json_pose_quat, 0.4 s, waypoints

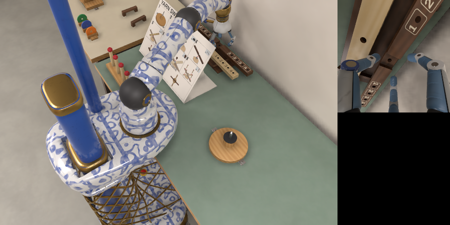R 669 261 50, 11 0 -99, 99 2 11, 70, tips 0 -43 146, 37 22 146, -37 21 147. Base. Camera -178 -639 1103, 29 51 -81, 85 -52 -2
{"arm": {"position": [0.669, 0.261, 0.050], "rotation": [0.038, 0.699, 0.713, 0.041], "gripper": 0.070, "thumb": [0.000, -0.043, 0.146], "index": [0.037, 0.022, 0.146], "middle": [-0.037, 0.021, 0.147]}, "base": [0.000, 0.000, 0.000]}

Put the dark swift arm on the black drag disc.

{"arm": {"position": [0.669, 0.262, 0.031], "middle": [-0.036, 0.021, 0.147]}}
